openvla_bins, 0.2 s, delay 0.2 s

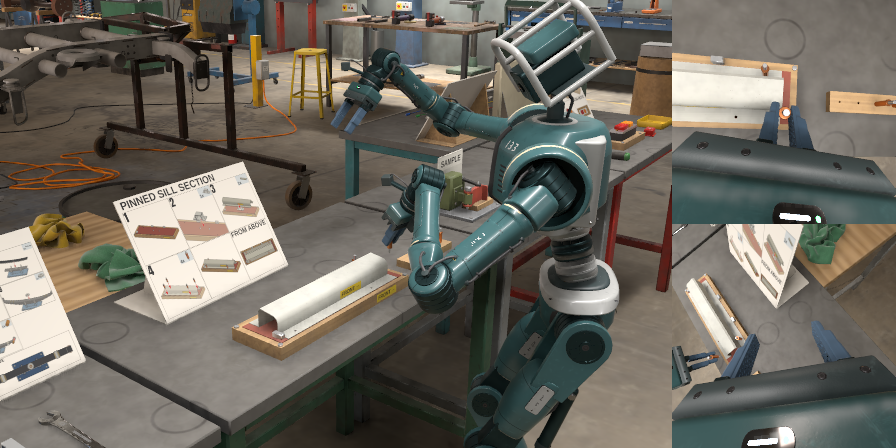R 18 -262 2059, -55 83 1, -43 -30 85, 74. L 133 36 1883, -36 65 67, 74 -24 63, 14. Base. Camera 816, -1 -94 -35

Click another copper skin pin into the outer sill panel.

128 128 128 128 128 128 171 117 149 116 127 118 124 1 128 128 128
